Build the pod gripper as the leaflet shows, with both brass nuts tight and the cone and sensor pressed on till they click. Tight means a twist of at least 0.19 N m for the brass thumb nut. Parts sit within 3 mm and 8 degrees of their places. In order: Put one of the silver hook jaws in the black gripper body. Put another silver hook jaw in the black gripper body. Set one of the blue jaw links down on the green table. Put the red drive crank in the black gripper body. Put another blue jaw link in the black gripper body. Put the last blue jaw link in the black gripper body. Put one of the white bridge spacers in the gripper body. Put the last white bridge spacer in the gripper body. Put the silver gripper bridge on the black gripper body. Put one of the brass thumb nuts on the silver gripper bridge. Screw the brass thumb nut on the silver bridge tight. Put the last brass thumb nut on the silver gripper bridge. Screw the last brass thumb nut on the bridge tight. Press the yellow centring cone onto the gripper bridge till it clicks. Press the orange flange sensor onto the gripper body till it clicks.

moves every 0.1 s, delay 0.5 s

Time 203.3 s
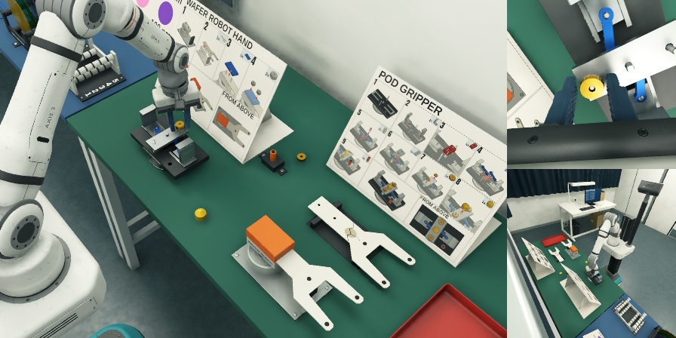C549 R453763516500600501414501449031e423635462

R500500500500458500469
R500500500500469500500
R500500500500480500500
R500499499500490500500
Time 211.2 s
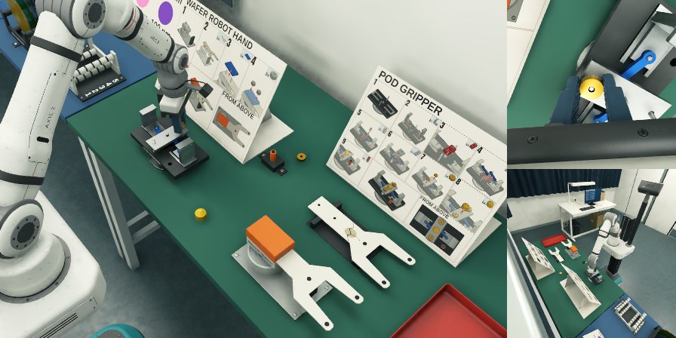C549 R453763516500600501458501409024e423635462

R500500500500555499500
R501500500500555499500
R501500500500554499500
R501500500500554499500
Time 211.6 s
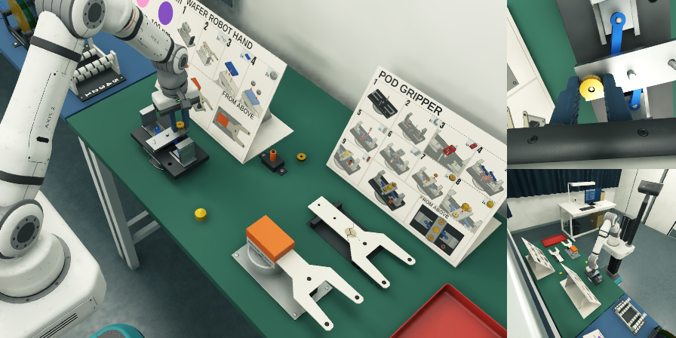C549 R453763516501600501405501468024e423635462

R501500500500555499500
R501500500500555499500
R501500500500555499500
R501500500500555499500
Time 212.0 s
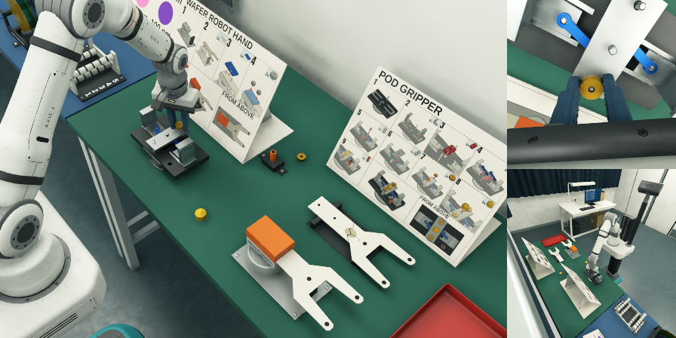C549 R453764516501600501411500546024e422635462

R501500500500554499500
R501500500500554499500
R501500500500555500500
R501500499500555500500
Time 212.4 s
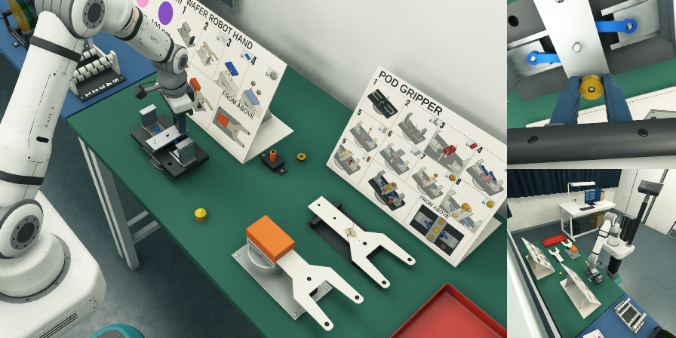C549 R452764516501600501472499596024e422635462

R501500499500554499500
R501500499499554499500
R501500499499554499500
R501500499500549500500
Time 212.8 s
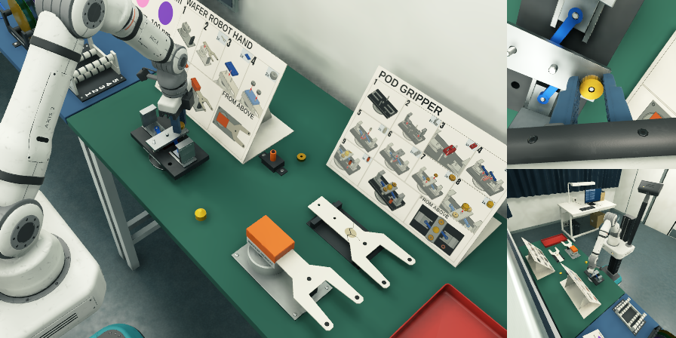C549 R452764516501600501550499586024e422635462

R501500499500541500510
R501500499500531499507
R501500499500517499500
R500500499500487500500
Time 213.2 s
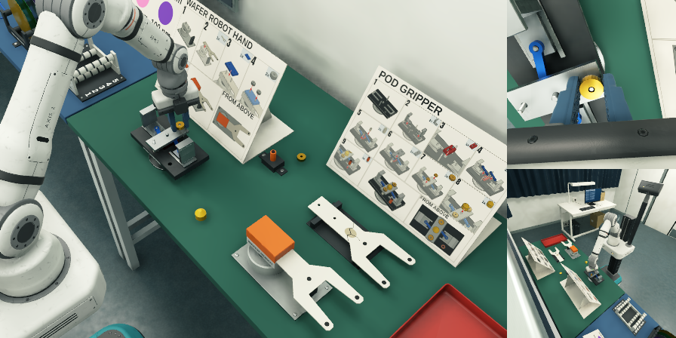C549 R453764517501600500597499524024e422636462

R500499500500460500500
R500499500500447500500
R500500500500444500500
R500500500500444501500
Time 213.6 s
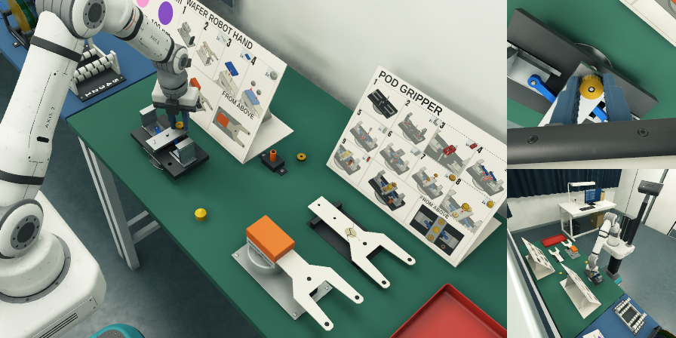C549 R453764516501600501598499478031e423635462

R500500500499444501500
R500500500500444500500
R499500500500444500500
R499499499500444500500
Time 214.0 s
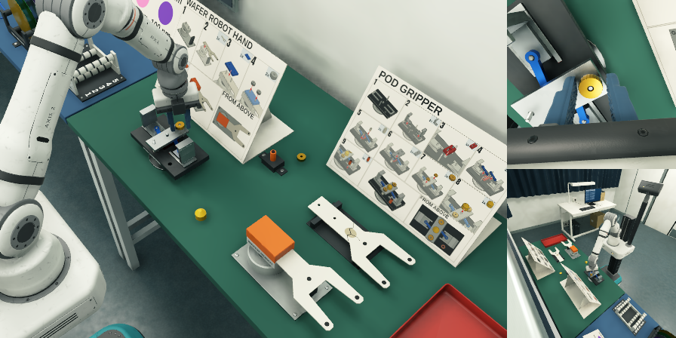C549 R453764516501600501589499545031e422635462

R500499500500444501500
R500500500500444501500
R500500500500445501500
R500500500500445500500
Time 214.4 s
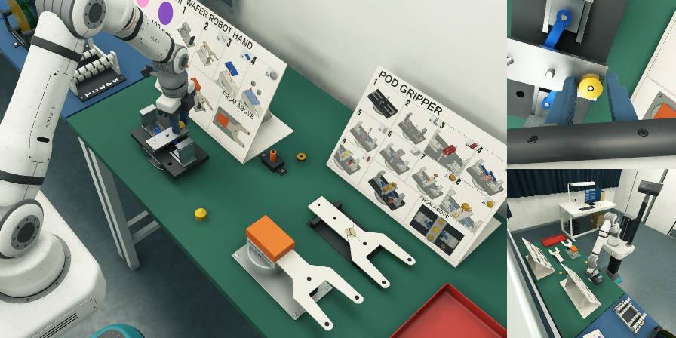C549 R453764516501600501527499596031e422635462

R500500500500444500500
R500500499500444500500
R500500500500444500500
R500499500500444501500
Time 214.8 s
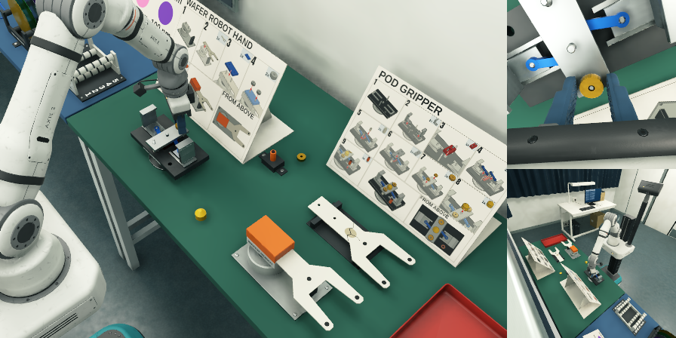C549 R453764516500600501447500585031e423635462

R500500500500444501500
R500500500500444500500
R500500499500444500500
R500499500500445500500
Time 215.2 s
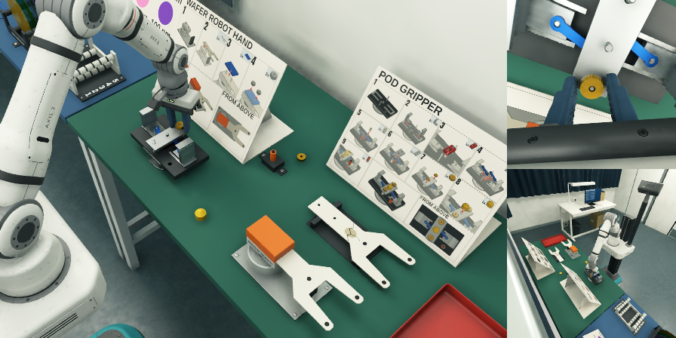C549 R453764516501600501402501519031e422635462

R500499500500445500500
R500500500500444500500
R500500500500444501500
R500500500500444501500
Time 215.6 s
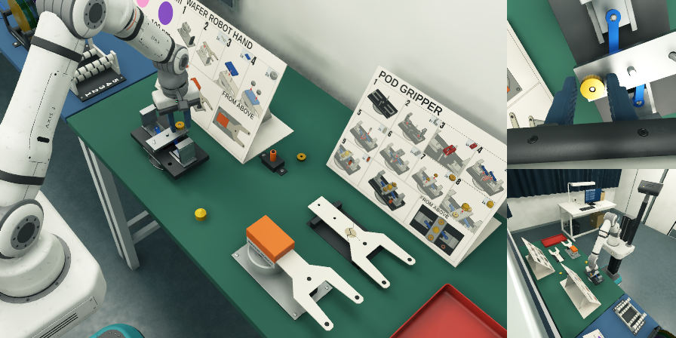C549 R453764516501600501420501440031e423635462

R500500500500445500500
R499500499500451500500
R499499500500458500469
R500499500500469500500
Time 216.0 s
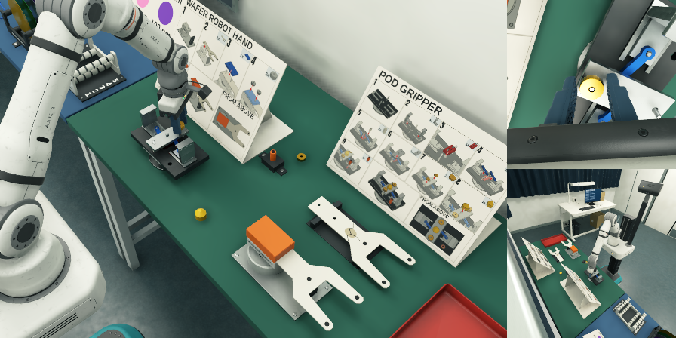C549 R453764516501600501489501401031e423636462

R500500500500480500500
R500500500500490501500
hold
hold
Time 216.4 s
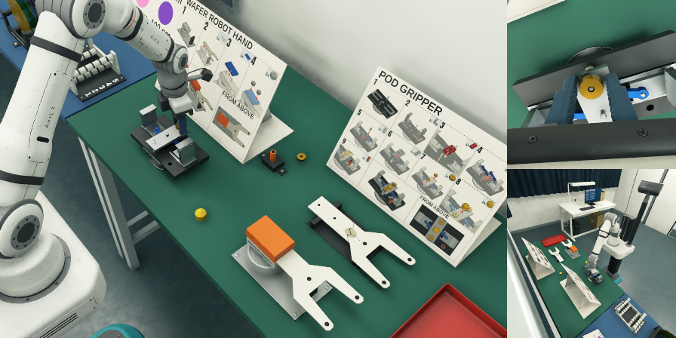C549 R453764516501600500558500418031e422635462

hold
hold
hold
R500500499500523499500
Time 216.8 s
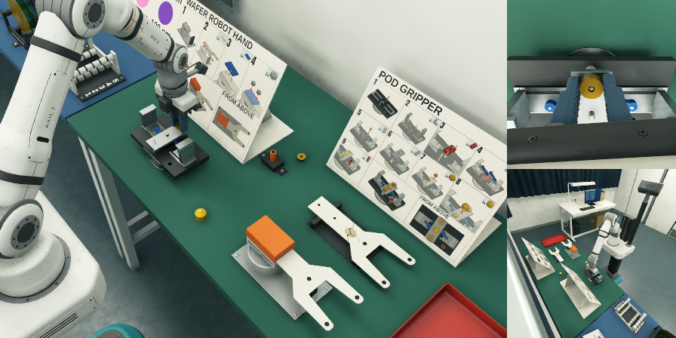C549 R453764516500600500572500431024e423636462

R500500499500546499500
R500500499500555499500
R500500499499555499500
R500500499499556499500
R500500499499556499500
R500500499499556499500
R500500499499556499500
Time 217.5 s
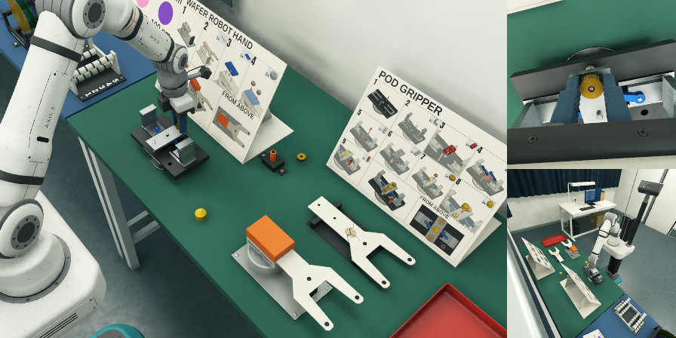C549 R453764516501600501537500407024e422635462

R500500500499556500500
R500500500500556500500
R500500500500556499500
R500500500499556499500
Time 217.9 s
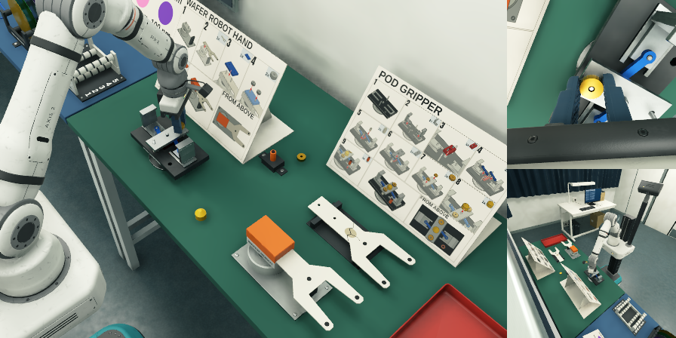C549 R453764516501600500457501410024e422635462

R500500500499556499500
R500500500500556499500
R500500500500556499500
R501500500500556499500
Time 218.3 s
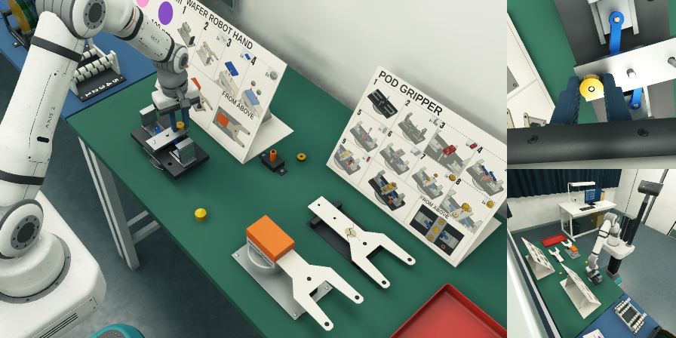C549 R453764516500600500404500471024e423636462

R501500500500556499500
R501500500499556499500
R501500500499556499500
R501500500499555498500
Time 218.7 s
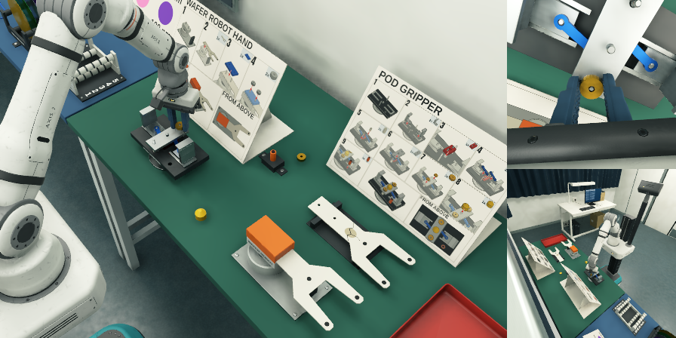C549 R453764516500600499414500551024e423636462

R501500500499555498500
R501500500499556499500
R501500500500556499500
R501500500500556499500
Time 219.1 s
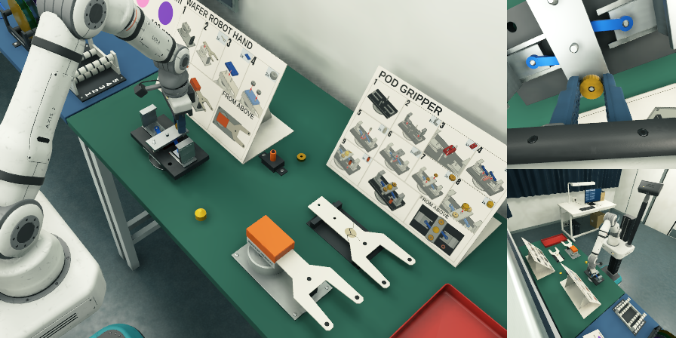C549 R453764516499600500479500598024e423636462

R501500500499556499500
R500500500499554499500
R500500500500493500500
hold
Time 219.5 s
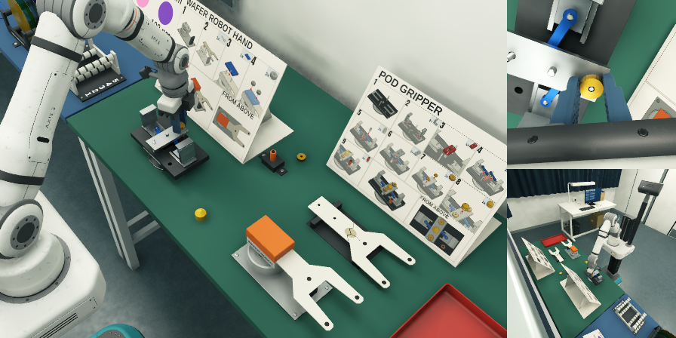C549 R453764516499600500557500582024e423636462

hold
hold
hold
R500500500500508500500
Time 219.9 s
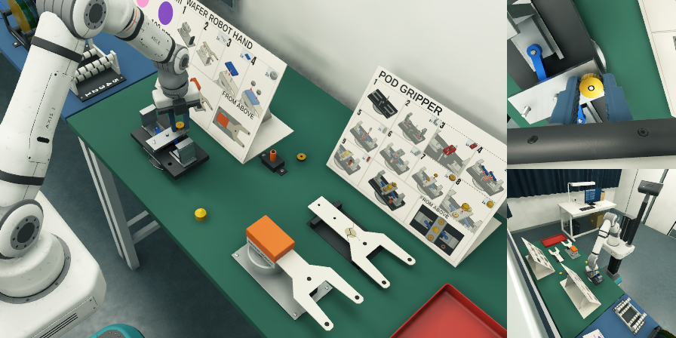C549 R453764516500600500597500524025e423636462

R500500500500517500500
R500500500500519500500
R500500500500515500500
R500500500500509500500
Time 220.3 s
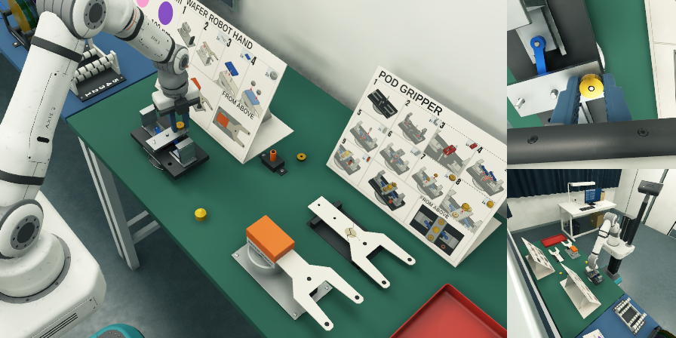C549 R453764516500600500587500549024e423636462

hold
hold
R500500500500501500510
R500500500500501500507
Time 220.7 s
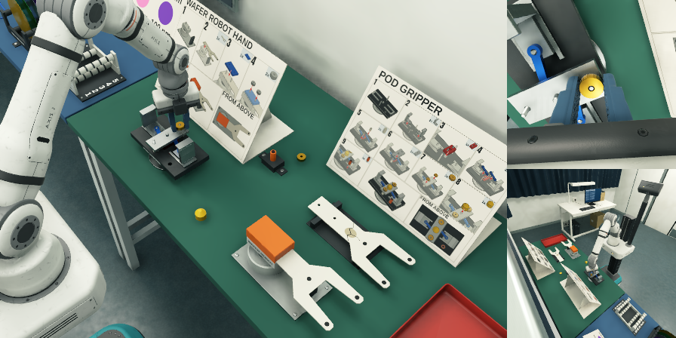C549 R453764516500600501595500530024e423636462

hold
hold
hold
hold
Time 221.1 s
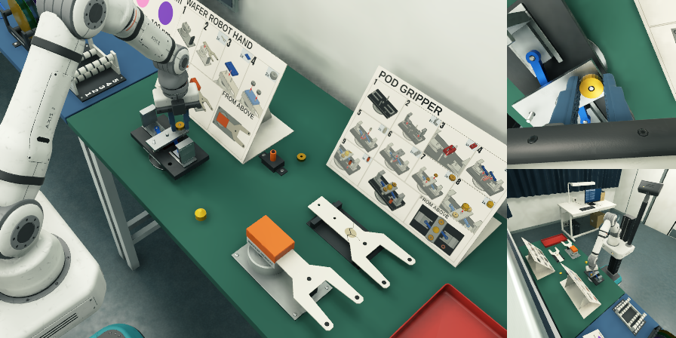C549 R453764516500600501597500525024e423636462

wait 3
R500495500
R500490500
R500484500501500499500
R501479501502500499515
R502469501503499499500
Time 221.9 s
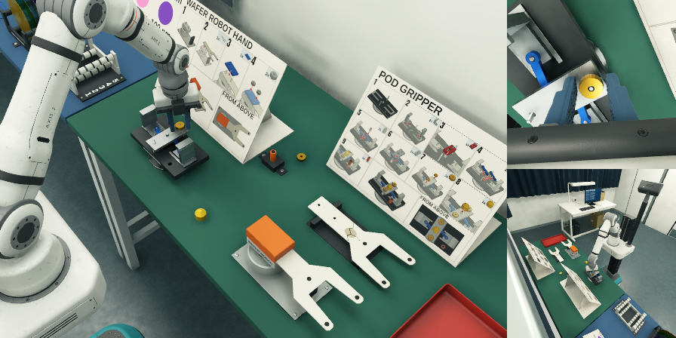C549 R453764516500600501597500524031e423636462

R505462500503498498500
R515459498503498498500
R528462496503500498500
R540471494502502498500
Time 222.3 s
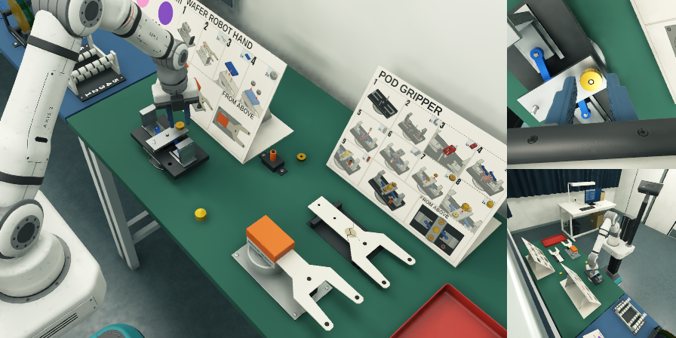C549 R453757517501600502597499524031e421632459

R548480493500503499500
R551488492500504499500
R552493491500504499500
R552496491500504499500
